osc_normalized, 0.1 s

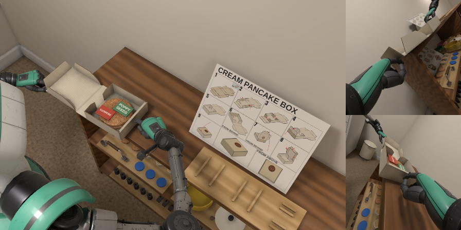R 517 -59 781, 13 31 -94, 34 88 34, 0, tips 32 78 94, 29 110 121, 5 40 64, -10 38 59, -22 37 54. L 452 450 720, 42 -40 -81, -59 57 -58, 0, tips 33 -78 94, 29 -110 122, 5 -40 64, -10 -38 59, -22 -37 55. Base. Camera 12 -578 1948, 45 35 -82, 61 -79 0

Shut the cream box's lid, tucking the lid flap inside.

[0.000, 0.000, 0.000, 0.000, 0.000, 0.000, 1.00, 0.000, 0.000, 0.000, 0.000, 0.000, 0.000, 0.000, 0.000, 0.000, 0.000, 0.000, 0.000, 0.000, 0.000, 0.000, 0.000, -0.011, 0.082, 0.000, 0.000, 0.000, 1.00, 0.000, 0.000, 0.000, 0.000, 0.000, 0.000, 0.000, 0.000, 0.000, 0.000, 0.000, 0.000, 0.000, 0.000, 0.000, 0.000, 0.000, 0.000]
